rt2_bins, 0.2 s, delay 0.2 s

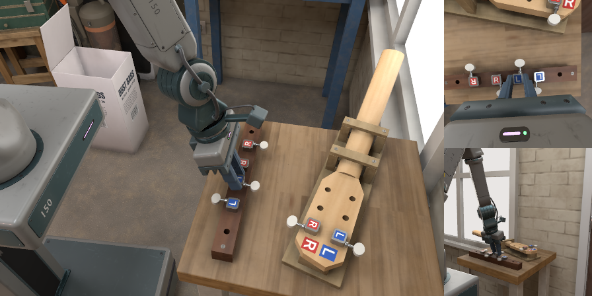R 499 35 56, 33 -4 -94, -10 -100 0, 22. Camera 541 -380 588, -11 67 -73, 99 13 -3

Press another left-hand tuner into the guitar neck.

0 152 125 149 128 128 119 255
